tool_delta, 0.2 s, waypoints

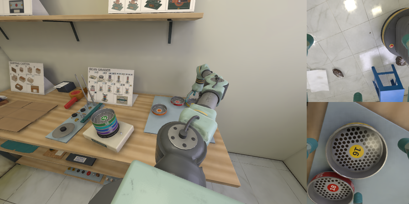R 339 482 685, 0 100 0, -26 0 -97, 136, tips 0 -76 146, 66 38 147, -66 38 147. L -422 338 -484, 0 100 -1, 4 1 100, 142, tips 0 82 147, 71 -41 147, -71 -41 147. Base. Head -70 37. Camera 553, 0 60 80, 100 0 0

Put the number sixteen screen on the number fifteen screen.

R501500508500500500501i500499500m501499500 L500500500 B500500500 E501500
